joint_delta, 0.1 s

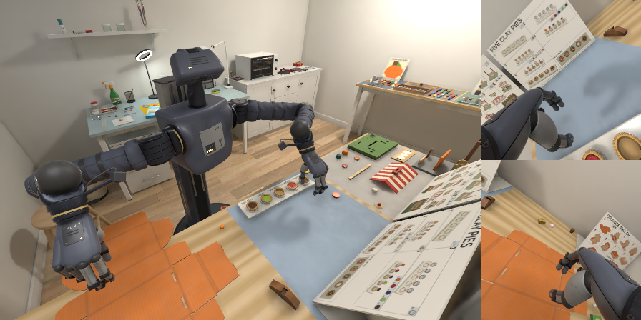R joints 106 118 -75 126 83 -85 29, 311 -519 171, 0 1 -100, 93 -37 0, 39, tips 15 20 125, 23 74 126, 6 74 126, -10 40 66, -21 39 60. L joints 85 46 -78 118 61 -76 54, 522 115 84, 0 0 -100, -95 33 0, 55, tips 15 -12 124, 23 -82 125, 6 -81 125, -10 -40 66, -22 -39 59. Torso joints 552. Base. Camera 701 -494 621, -54 62 -57, 76 64 -3

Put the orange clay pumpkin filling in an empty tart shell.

R500499501500500499500501t500499500m500500500r500499500l501500499 L505545495436536556405499t500500500i500500500m500500500r500500500l500500500 B500500500
